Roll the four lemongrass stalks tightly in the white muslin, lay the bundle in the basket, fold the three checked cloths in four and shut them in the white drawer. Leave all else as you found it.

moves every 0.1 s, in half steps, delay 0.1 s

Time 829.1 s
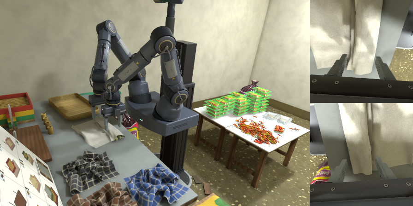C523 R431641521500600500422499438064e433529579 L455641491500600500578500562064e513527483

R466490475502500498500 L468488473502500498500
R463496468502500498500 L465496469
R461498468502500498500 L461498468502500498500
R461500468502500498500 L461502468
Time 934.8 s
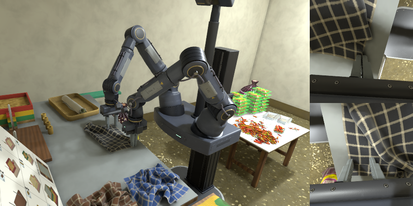C523 R450649508500600500420500440037e474531554 L484651470498600499578502562002e538540447

R497512506
R497506506
R493502509
R491500515500500502497
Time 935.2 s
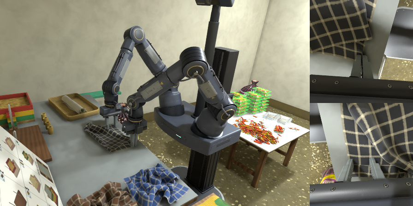C523 R449651509500600500420500439037e473532554 L484651470498600499578502562002e538540447

R486500521500500502496
R486500523500500500509
R484500525
R481500526
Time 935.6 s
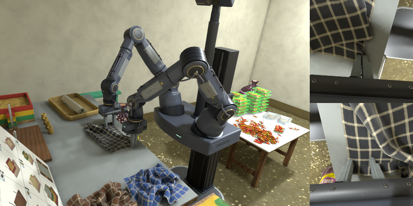C523 R446651513500600500420500440033e473532556 L484651470498600499578503562002e538540447

R479500528
R479500528
R481500528
R481500528
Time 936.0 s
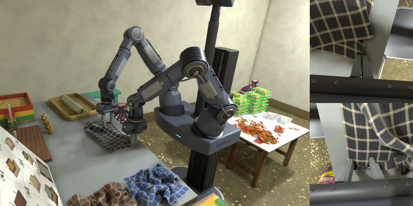C523 R442651518501600500420500440036e472533560 L484651470498600499578502562002e538540447

R481500528
R479500530
R479500528
R482500524
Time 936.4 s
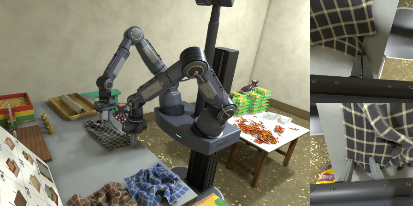C523 R438651524500600500420500440036e471533563 L484651471498600499578502562002e538540447

R486500523
R488498521
R492490517
R499480512
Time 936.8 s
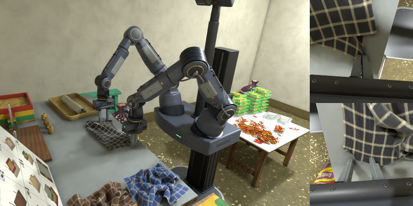C523 R435651529500600500420500440036e470533566 L484651470498600499578502562002e538540447

R510466505
R518458498
R527456490
R527462486
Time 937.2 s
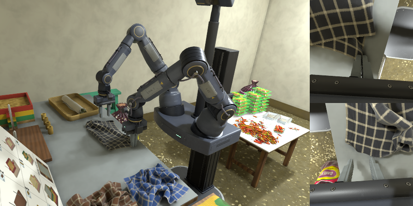C523 R437644529500600500420500440036e474530569 L484651470498600499578502562002e538540447

R519476492
hold
hold
hold
R502500498500492500500
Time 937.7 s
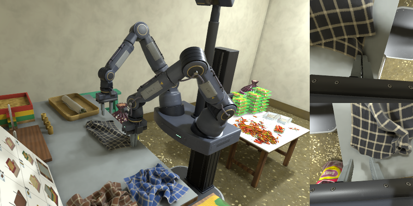C523 R440640528500600500420500440036e478528570 L484651470498600499578502562002e538540447

R506502499500482500500
R508504499500472500500
R510504499500466500500
R510504497500464502500
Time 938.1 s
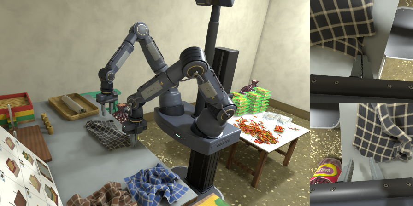C523 R440641527500600500430500429036e478528570 L484651470498600499578502562002e538540447

R510504497500462502500
R508504497500462500500
R510506497500462500500
R510506497500462500500
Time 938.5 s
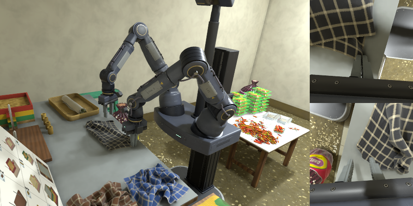C523 R442642527500600500452500412036e477529571 L484651470498600499578502562002e538540447

R510504499500462500500
R510504499500462500500
R510504497500462500500
R510506497500464500500
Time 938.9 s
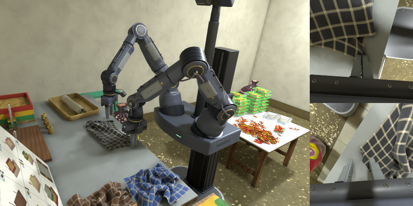C523 R444644526500600500478500403036e476529572 L484651470498600499578502562002e538540447

R508506499500464500500
R506512501500474500500
R506520499500484500500
R506524499500492500500
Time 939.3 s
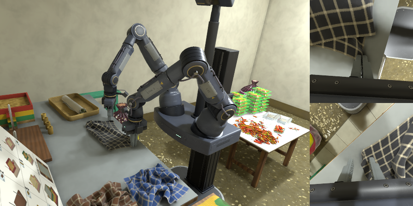C523 R445645526500600500498500400036e475530572 L484651470498600499578502562002e538540447

R504522500500494500500
R502518500
R502512500498498502500
hold
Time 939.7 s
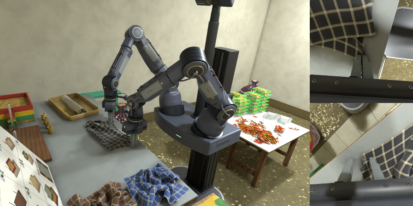C523 R445651526500600500503500400036e472533570 L484651470498600499578502562002e538540447

R502500502500500500500
hold
hold
R502498500500500500492
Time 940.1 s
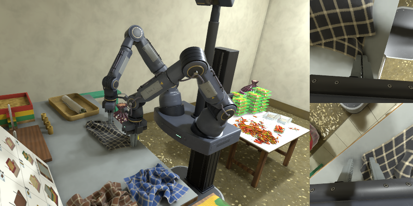C523 R445651526500600500504500400036e471533570 L484651470498600499578502562002e538540447

hold
hold
hold
R502498500500500500492
hold
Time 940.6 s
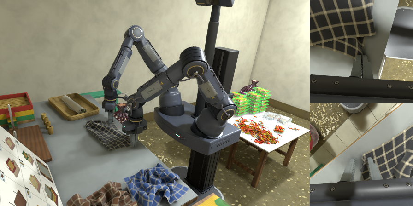C523 R445651526500600500504500400021e471533571 L484651470498600499578502562002e538540447

R502498500500500502492
hold
R502498500500500500495
hold
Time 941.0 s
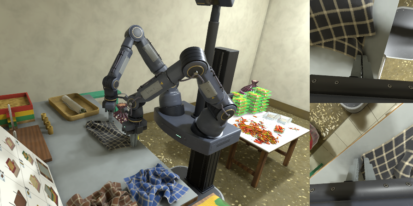C523 R445651526500600500504500400005e472533570 L484651470498600499578502562002e538540447

R502500500500500500497
hold
hold
R502498500
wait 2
R502486500500508500500 L502484500
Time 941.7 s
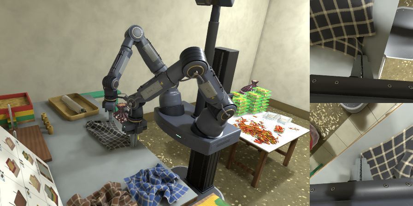C523 R445651526500600500504500400002e471533571 L484651470498600499578502562002e538540447

R502470500498516500500 L504466502
R502450500496524502500 L506446503498502502500
R502440500496530502500 L510436503498504502500
R504434500494532501500 L510430503498504502500
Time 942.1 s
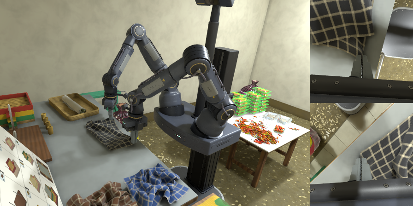C523 R445646526500600498494498400002e475530573 L484645471498600498579503562002e541537447

R506434503494530501500 L512434503498502502500
R508434505494528501500 L512434505498500504500
R510432503496526502500 L512432505497500506500
R510432503496526502500 L512432505497500506500
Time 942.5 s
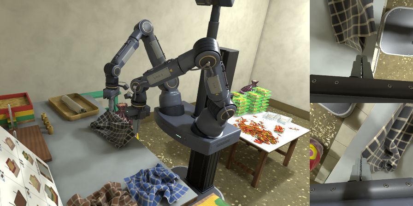C523 R446632527498600494472494404002e485524578 L486631471496600497580506560002e550531449

R508430505496526502500 L512432505496500504500
R508432505494526501500 L513432507496500504500
R510432505494526501500 L513432507496500504500
R510432505496526504500 L514434505497500506500
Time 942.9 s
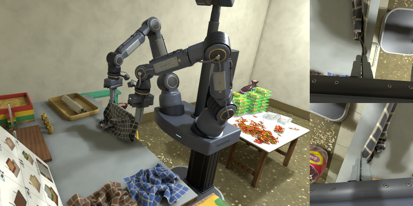C523 R448618527495600491455490411002e496520583 L488617473492600494579510560002e559525451

R512430505496526504500 L514432505497500506500
R513432507496524502500 L515432507496500504500
R515434509496520502500 L517434512496500504500
R517434514496518504500 L519434512
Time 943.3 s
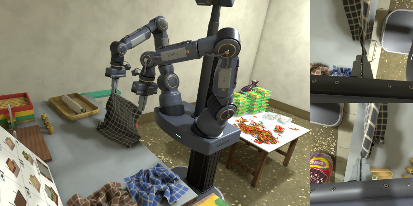C523 R450604529491599489440486421002e506518588 L491603474489599492579514560002e568521454

R519434514498516504500 L521434512498500504500
R521436514498516502500 L521436512
R521438514498514502500 L521438512498500504500
R521434514498516504500 L521436512498500504500
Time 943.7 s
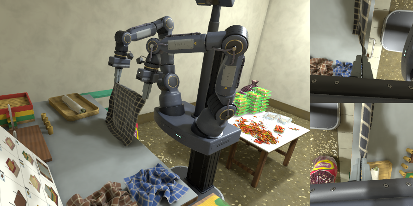C523 R453590531488599488431483430002e515518593 L495590476486599490579517560002e575519456

R521436514498516504500 L523436514
R523444516498514502500 L525444514498500502500
R526452520498512502500 L529452517498500502500
R536466525500508500500 L538466526500500500500
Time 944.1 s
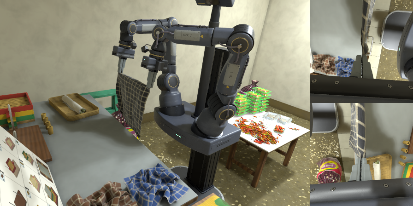C523 R457578534485598487424480438002e522519597 L499577479484598489578519559002e581518458

R543480532502504496500 L543480532502500496500
R538492528 L538494526
R526498520502500496500 L526498519
R513500509502500498500 L515500509500500498500
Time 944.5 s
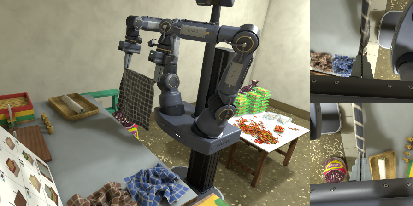C523 R465573540485598488422481441002e529520601 L506572485485598489578518559002e586517460

hold
R502500500
hold
hold
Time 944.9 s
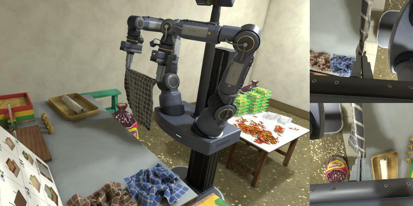C523 R466573541486598489422483440002e531521601 L508573486486599489579517559002e587517460

hold
hold
hold
hold
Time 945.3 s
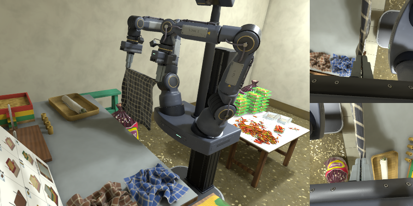C523 R466573541486598489422482440002e531521601 L508573486486599489579517559002e587517460

L502498500
hold
hold
hold
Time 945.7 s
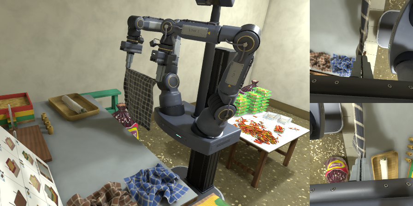C523 R466573541486598489422482440002e531521601 L508572486486599489579517560002e587517460

hold
hold
hold
hold
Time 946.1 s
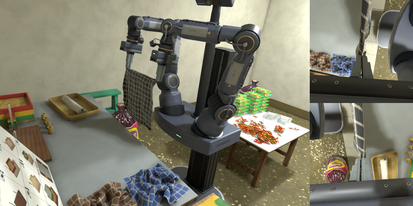C523 R466573541486598489422482440002e531521601 L508572486486599489579517559002e587517460

hold
hold
hold
hold
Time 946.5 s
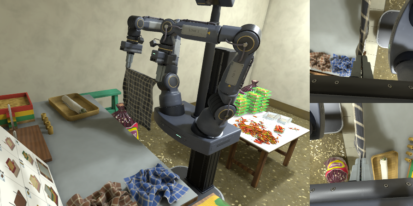C523 R466573541486598489422482440002e531521601 L508572486486599489579517559002e587517460

hold
hold
hold
hold
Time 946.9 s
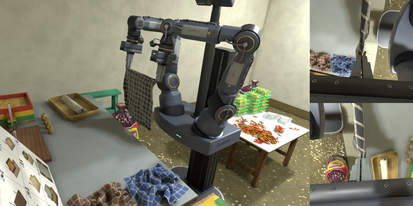C523 R466573541486598489422482440002e531521601 L508572486486599489579517559002e587517460

hold
hold
hold
hold
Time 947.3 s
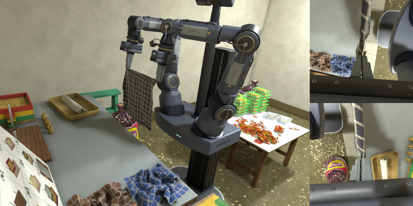C523 R466573541486598489422482440002e531521601 L508572486486599489579517559002e587517460

hold
hold
hold
hold
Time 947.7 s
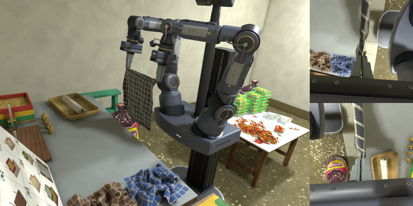C523 R466573541486598489422482440002e531521601 L508572486486599489579517559002e587517460

hold
hold
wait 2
R502514500 L502514500
R502530498 L502530498
